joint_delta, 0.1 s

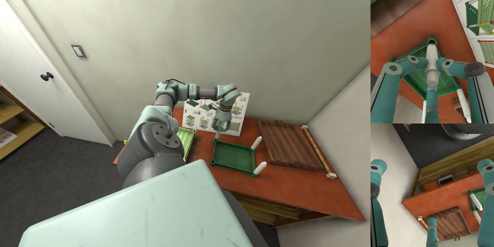R joints 92 36 -78 116 -127 126 127, 430 -139 321, 0 0 -100, 0 100 0, 142, tips 0 -82 147, 71 41 147, -71 41 147. L joints 49 70 -54 100 -138 108 44, 433 454 153, 0 0 -100, 61 79 0, 16, tips 0 16 145, 13 -8 145, -14 -8 145. Torso joints 442. Base. Head 67 46. Camera 57 76 699, 27 65 -72, 92 -38 0

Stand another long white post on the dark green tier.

L479491500488499473509509t500471480i467520472m534522471 B500500500 E499500
